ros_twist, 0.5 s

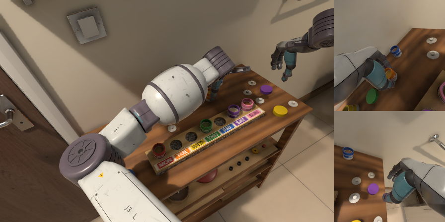R 648 -374 98, -1 -1 -100, 91 -42 0, 56, tips 21 19 154, 30 96 155, 6 96 155. L 750 -109 35, 0 0 -100, -94 35 0, 36, tips 21 -30 153, 30 -87 155, 6 -86 154. Camera 245 283 609, 65 -23 -73, -45 -89 -11

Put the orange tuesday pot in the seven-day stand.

right_twist: {linear: {x: 0.000, y: 0.000, z: 0.000}, angular: {x: 0.00, y: 0.00, z: 0.00}}
right_gripper: {position: 0.056}
right_thumb: {thumb_x: 0.000, thumb_y: 0.000, thumb_z: 0.000}
right_index: {index_x: 0.000, index_y: 0.000, index_z: 0.000}
right_middle: {middle_x: 0.000, middle_y: 0.000, middle_z: 0.000}
left_twist: {linear: {x: -0.012, y: 0.020, z: 0.022}, angular: {x: 0.00, y: 0.00, z: 0.00}}
left_gripper: {position: 0.018}
left_thumb: {thumb_x: 0.004, thumb_y: -0.032, thumb_z: -0.009}
left_index: {index_x: -0.001, index_y: 0.026, index_z: -0.005}
left_middle: {middle_x: 0.000, middle_y: 0.015, middle_z: -0.003}
